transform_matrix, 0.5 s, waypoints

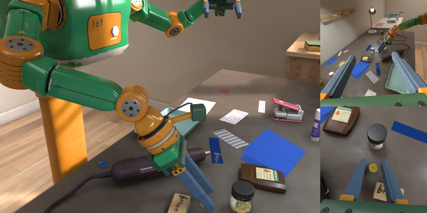R 528 -199 23, 54 25 -80, 41 -91 -1, 33. L 377 231 304, 40 -89 -22, -91 -41 0, 80. Camera 677 -622 398, -47 79 -40, 86 51 0
right matrix: 0.735 0.407 0.542 0.528 0.322 -0.913 0.248 -0.199 0.596 -0.008 -0.803 0.023; gripper: 0.033
left matrix: 0.093 -0.913 0.398 0.377 -0.200 -0.408 -0.891 0.231 0.975 0.004 -0.221 0.304; gripper: 0.080

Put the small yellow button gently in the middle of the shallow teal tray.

right matrix: 0.732 0.406 0.548 0.529 0.320 -0.914 0.250 -0.199 0.602 -0.007 -0.799 0.012
left matrix: 0.092 -0.913 0.398 0.377 -0.200 -0.408 -0.891 0.231 0.975 0.002 -0.221 0.304
